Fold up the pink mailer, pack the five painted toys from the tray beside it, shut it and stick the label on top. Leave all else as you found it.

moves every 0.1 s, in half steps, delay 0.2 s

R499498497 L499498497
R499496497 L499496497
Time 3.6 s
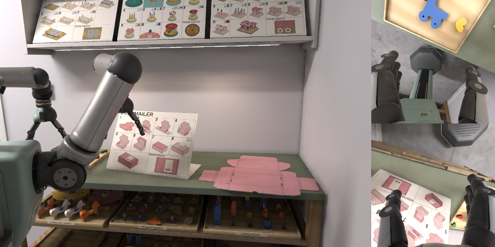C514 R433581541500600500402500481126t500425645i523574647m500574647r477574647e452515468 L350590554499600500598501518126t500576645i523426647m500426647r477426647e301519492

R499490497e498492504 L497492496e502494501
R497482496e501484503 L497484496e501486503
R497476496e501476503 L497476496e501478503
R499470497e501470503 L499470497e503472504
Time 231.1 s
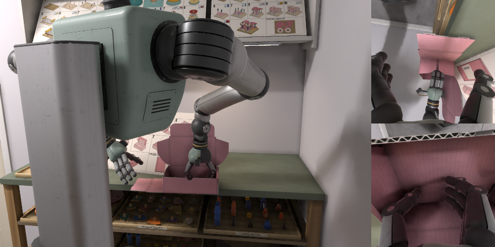C514 R509631536498599511400497509045t500469645i523531646m500531647r477531647e548528474 L446618533567574493510500600126t500590635i523411637m500411637r477411637e347508530

R509494496504500505500t500505500i500494501m500495500r500495500
R509486496506500506500t500505500i500495500m500495500r500495500e526488487
R506486497t500505500i500493499m500495500r500495500
Rt500505500i500493499m500495500r500495500
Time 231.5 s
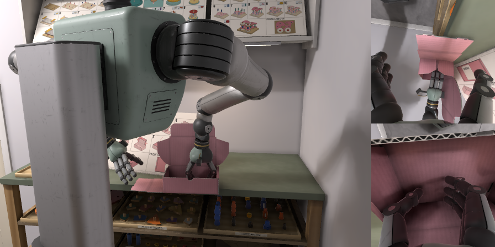C514 R510630537494599512401493509037t500472645i523528647m500527647r477527647e552527472 L447619534567574493510500600126t500590635i523411637m500411637r477411637e347508529

Rt500501500i500498500m500499500r500499500
Rt500512496i500493498m500494498r500494498
Rt500502500i500498500m500498500r500498500
R504500498500502500500t500509498i500495499m500495499r500495499 L504500500500502500500 B499500502
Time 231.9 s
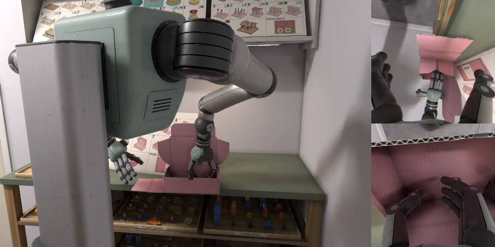C514 R510629536494599513401493509025t500479644i523521646m500522646r477521646e553526471 L446618533567574493510500600126t500590635i523411637m500411637r477411637e347508529

R506500497t500497502i500501501m500501501r500501501 L508500502 B499499504
R509498496500502500500t500497501m500500501 L509498501502502501500 B498498506
R512498495500504500500 L512498503502504501500 B498498507
R516498496 L516498505 B497498509
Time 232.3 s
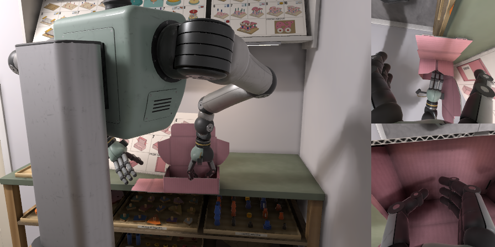C514 R510629536494599513401493509023t500480644i523520647m500521646r477520646e553526471 L446618533566575493510500600126t500590635i523411637m500411637r477411637e347508528

R518500497500504500500 L516500508500504500500 B496498511
R520500498500506500500 L520500510500506500500 B495497513
R521498497500506500500 L522500509500506500500 B495497514
R527498496500506500500 L525500509500506500500 B495496516
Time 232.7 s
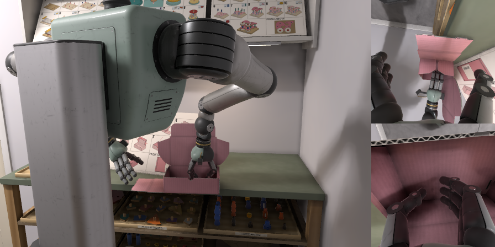C514 R510629536494599513401493510025t500478645i523521647m500521647r477521647e553526472 L446618533566575493510500599126t500590635i523411637m500411637r477411637e345510526

R529498495500506500500 L527498510500506500500 B495496517
R531500497500508500500 L529498514500506500500 B494496518
R531498497502508501500 L531500514500508500500 B494496519
R532498496502508501500 L533500516501508498500 B493495521
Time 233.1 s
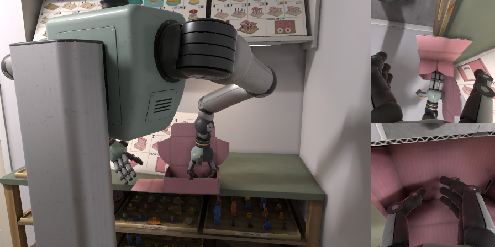C514 R511629536494599513401493510025t500478645i523521647m500521647r477521647e553526472 L446618533566574493510500600126t500590636i523411637m500411637r477411637e343513521

R534498495500508500500 L534498515500508500500 B493495521
R535500494500508500500 L536498515502510501500 B492495522
R537500496500508500500 L536498516502510501500 B492495523
R538500495500510500500 L536500516500508500500e533514532 B492494524
